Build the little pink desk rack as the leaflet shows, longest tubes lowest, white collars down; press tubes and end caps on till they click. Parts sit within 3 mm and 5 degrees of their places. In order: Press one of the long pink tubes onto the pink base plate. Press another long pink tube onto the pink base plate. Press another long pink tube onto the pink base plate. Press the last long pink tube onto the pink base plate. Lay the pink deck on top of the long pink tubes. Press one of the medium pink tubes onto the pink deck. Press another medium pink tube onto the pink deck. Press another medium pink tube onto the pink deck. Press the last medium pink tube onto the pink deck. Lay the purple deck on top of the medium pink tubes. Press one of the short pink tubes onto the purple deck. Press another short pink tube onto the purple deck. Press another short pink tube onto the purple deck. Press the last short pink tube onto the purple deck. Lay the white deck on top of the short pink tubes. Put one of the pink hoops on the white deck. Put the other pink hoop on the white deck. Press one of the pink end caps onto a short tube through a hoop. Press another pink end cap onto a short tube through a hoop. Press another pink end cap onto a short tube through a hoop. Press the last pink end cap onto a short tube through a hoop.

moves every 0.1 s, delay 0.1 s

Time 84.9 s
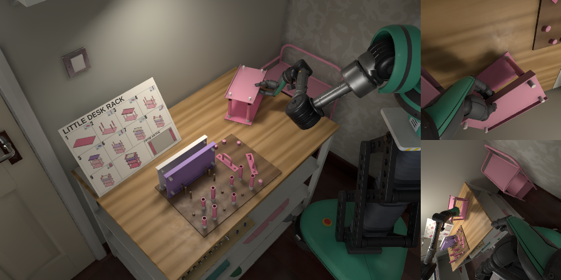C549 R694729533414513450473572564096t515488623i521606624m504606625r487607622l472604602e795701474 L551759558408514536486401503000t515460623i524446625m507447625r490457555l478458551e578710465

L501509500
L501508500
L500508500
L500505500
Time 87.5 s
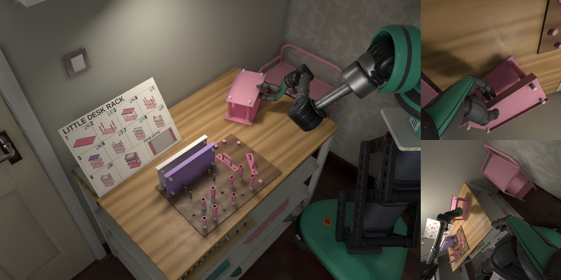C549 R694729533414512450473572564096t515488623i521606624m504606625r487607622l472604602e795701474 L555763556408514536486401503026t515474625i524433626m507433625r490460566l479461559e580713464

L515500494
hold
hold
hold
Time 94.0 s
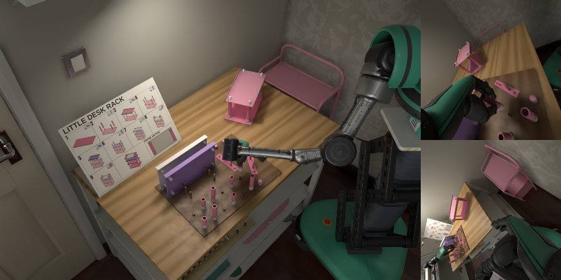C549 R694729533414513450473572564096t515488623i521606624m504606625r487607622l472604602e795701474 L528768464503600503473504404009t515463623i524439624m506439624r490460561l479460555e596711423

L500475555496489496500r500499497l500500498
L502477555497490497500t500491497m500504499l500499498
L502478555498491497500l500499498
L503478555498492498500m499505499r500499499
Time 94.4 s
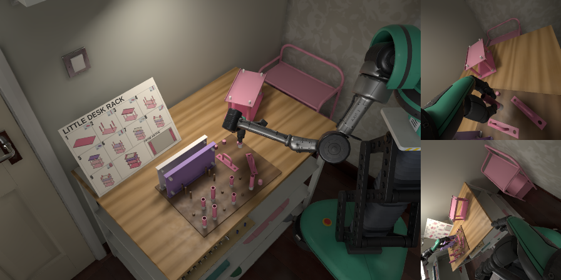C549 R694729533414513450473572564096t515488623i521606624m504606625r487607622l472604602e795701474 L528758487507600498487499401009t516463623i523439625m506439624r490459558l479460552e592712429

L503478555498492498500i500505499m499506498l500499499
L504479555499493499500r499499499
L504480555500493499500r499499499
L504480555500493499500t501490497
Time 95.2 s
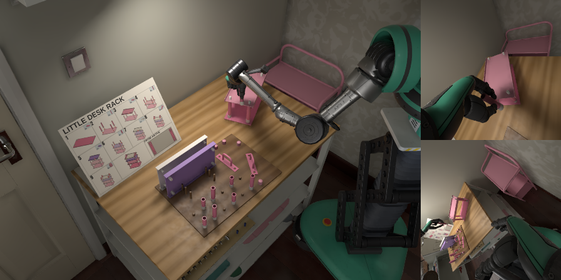C549 R694729533414513450473572564096t515488623i521606624m504606625r487607622l472604602e795701474 L531741532513599496508495400008t516462623i524440625m506440625r490458556l478458551e579711452

L506484556501494501500
L506485556502493501500
L506486557502493502500
L507488557502493502500
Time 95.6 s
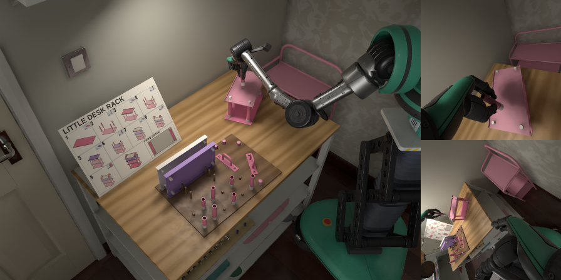C549 R694729533414513450473572564096t515488623i521606624m504606625r487607622l472604602e795701474 L533735555512599498517496402008t516462623i524440625m506440625r490458556l478458551e575707467

L508490558502492503500t500490497m500506497r500499499
L508495558503491504500
L508501556504490506500
L508516547504489508500
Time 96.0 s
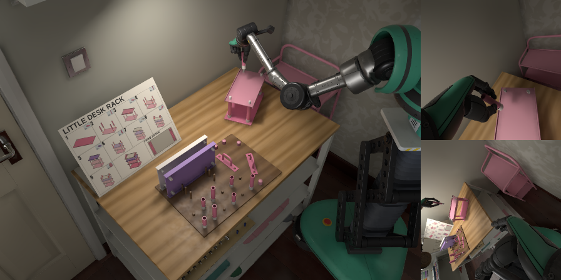C549 R694729533414513450473572564096t515488623i521606624m504606625r487607622l472604602e795701474 L535731578507600501529499404007t516462623i524440625m506440624r490457556l478458551e575703483

L507528535504489509500
L505529519503493506500
L503520507
L501511500
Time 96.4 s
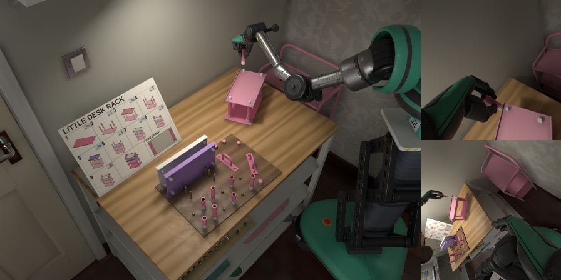C549 R694729533414512450473572564096t515488623i521606624m504606625r487607622l472604602e795701474 L537740591498600505540505408007t516462623i524440625m506440624r490457556l478458551e580705488

L500507499
hold
hold
hold
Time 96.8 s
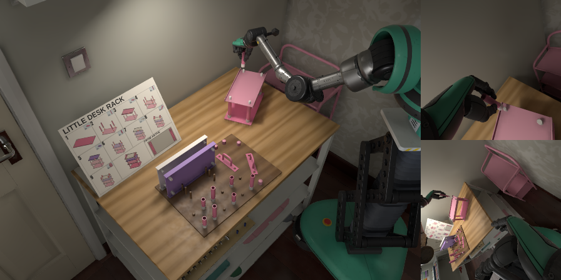C549 R694729533414513450473572564096t515488623i521606624m504606625r487607622l472604602e795701474 L537743591498600506540506408007t516462623i524440625m506440624r490457556l478458551e580706488

hold
L501503498501499500500
L502505497503499500500
L502507496504500499500
L502506497504501499500
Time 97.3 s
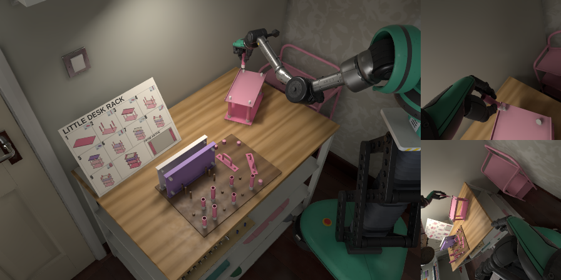C549 R694729533414512450473572564096t515488623i521606624m504606625r487607622l472604602e795701474 L538744590498600508541508409007t516462623i524440625m506440624r490457556l478458551e581708486

L502507498
L501506500501500500500
L501508500
L500510500
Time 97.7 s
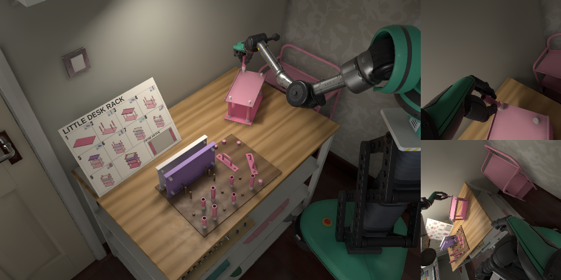C549 R694729533414512450473572564096t515488623i521606624m504606625r487607622l472604602e795701474 L538747590498599511540511409007t516462623i524440625m506440624r490457556l478458551e581709485

L500507500
L500502500
hold
hold
L500504500t501482493i498508497m500509496r500500501
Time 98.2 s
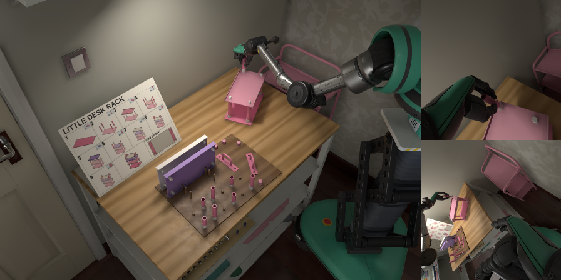C549 R694729533414513450473572564096t515488623i521606624m504606625r487607622l472604602e795701474 L538750590498599511540511409007t516462623i524440625m506440624r490457556l478458551e582709485

L500509500t501477490i498511496m500512495
L500512500t501476490
L500513499i498511496m500513494r500500499
L500513499
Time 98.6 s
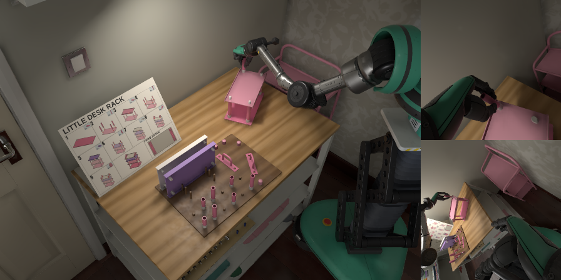C549 R694729533414512450473572564096t515488623i521606624m504606625r487607622l472604602e795701474 L538751590498599512540512409006t516461623i524441624m506440624r490457556l478458551e582709485

L500511499t501478490
L500503500
L500496500
L500494500
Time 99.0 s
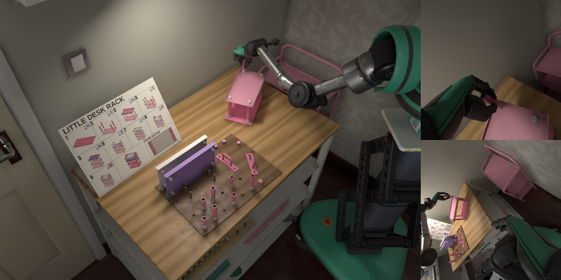C549 R694729533414512450473572564096t515488623i521606624m504606625r487607622l472604602e795701474 L538751590498599511540511409006t516461623i524441624m506440624r490457556l478458551e582709485

hold
hold
hold
hold
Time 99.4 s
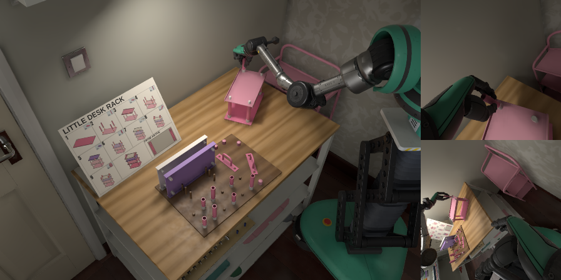C549 R694729533414512450473572564096t515488623i521606624m504606625r487607622l472604602e795701474 L538750590498599511540511409006t516461623i524441624m507440625r490457556l478458551e582709485

hold
L500502501
L500504500t501482493i498508498m499510496
Lt500494498i499503499m500504499
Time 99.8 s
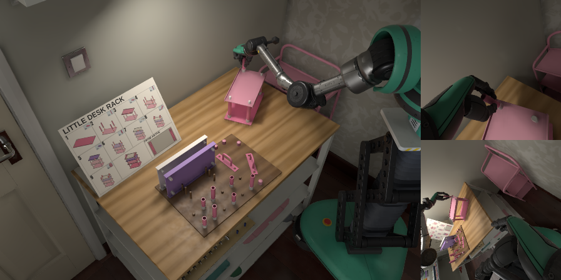C549 R694729533414513450473572564096t515488623i521606624m504606625r487607622l472604602e795701474 L538751590498599511540511409006t516461623i524441624m507440625r490457556l478458551e582709485

Lt500501500i500499500m500499500
L500501500t500501500
Lt500502500i500498500m500498500
Lt500502500i500498500m500498500
Lt500507500i500495500m500495500r500501501l500501501
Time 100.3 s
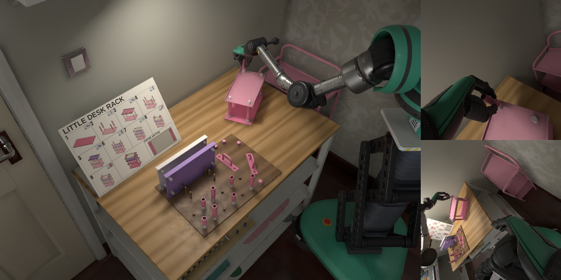C549 R694729533414513450473572564096t515488623i521606624m504606625r487607622l472604602e795701474 L538751590498599511540511409011t516464624i524438625m506438625r490457556l478458551e582709485

Lt500508500i500494500m500494500r500503503
Li500496500m500497500r500502506l501502505
Li500499500l501501504
L500496500t499504500i500499500m500499500r500500503
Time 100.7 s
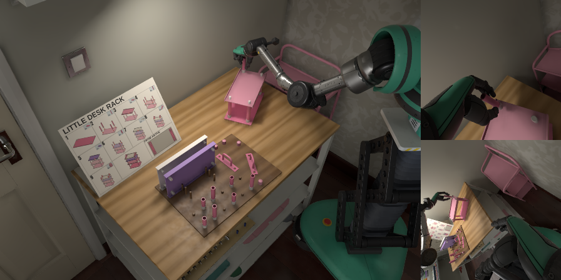C549 R694729533414512450473572564096t515488623i521606624m504606625r487607622l472604602e795701474 L538751590498599511540511409024t516472624i524433625m506432625r490460560l478460554e582709485

L500482500t499503501r500500502l501501503
L500465499500499500500r500500502
L499454495500495500500r500500502l500501503
L497454488500491500500r500500502l500500502
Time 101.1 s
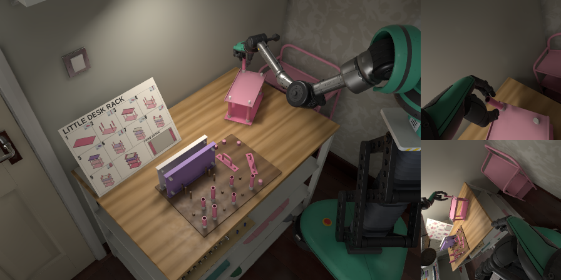C549 R694729533414512450473572564096t515488623i521606624m504606625r487607622l472604602e795701474 L538742590498599511541511410028t515475624i524432625m506431625r490460563l479461557e580708484

L491464472499487500500r500500502
L486477457499485500500r500500502
L484491447499485500500l500500501
L484499444499487500500
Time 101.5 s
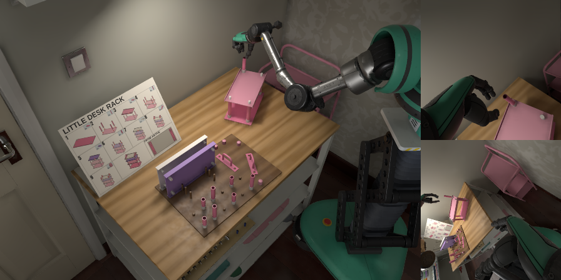C549 R694729533414512450473572564096t515488623i521606624m504606625r487607622l472604602e795701474 L534729577496599510557511419028t515475625i524432625m506431625r490460566l479461559e578710473

L484505443499489500500
L483507443499490500500
L484509443498491500500
L484510444498492500500
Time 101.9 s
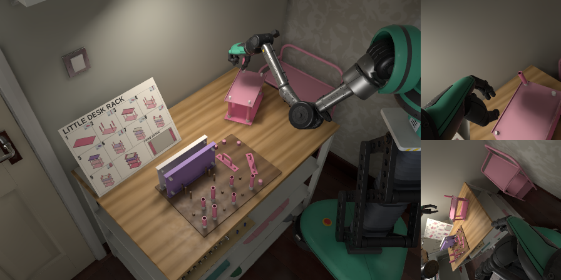C549 R694729533414512450473572564096t515488623i521606624m504606625r487607622l472604602e795701474 L528731554494599510569511428028t515475625i524432625m506431625r490460566l478461560e582714457

L485511444499492500500
L485511443499492500500
L486512443499492499500
L486512444498492499500
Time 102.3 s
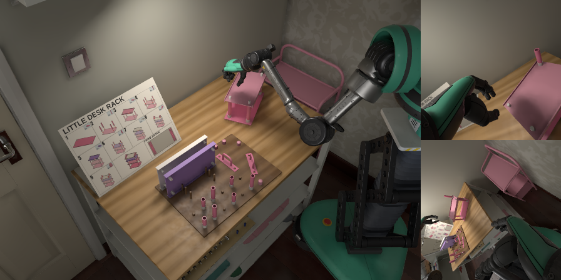C549 R694729533414512450473572564096t515488623i521606624m504606625r487607622l472604602e795701474 L522735531493599508576510436028t515475625i524432625m506431625r490460566l478461560e590717443

L486512445498492500500
L486512445499492500500
L487512445499492500500
L487512445499493500500
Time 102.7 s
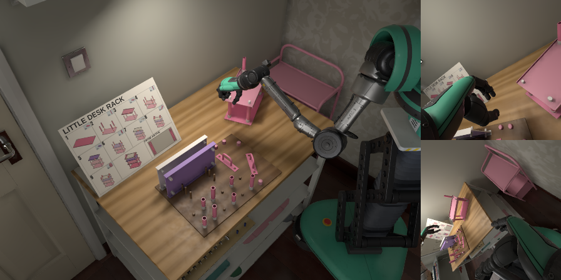C549 R694729533414512450473572564096t515488623i521606624m504606625r487607622l472604602e795701474 L516740509493600506583509445028t515475625i524432625m506431625r490460566l478461560e598718433

L487512445499493500500
L487513444499492500500
L488513445499492500500
L489512445499492500500
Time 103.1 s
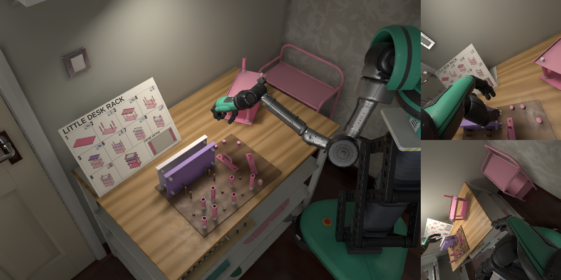C549 R694729533414512450473572564096t515488623i521606624m504606625r487607622l472604602e795701474 L511745486493600505589509454028t515475625i524432625m506431625r490460566l478461560e606716425

L488512445499491500500
L489512445500491499500
L489512444499490499500
L489512444499490500500
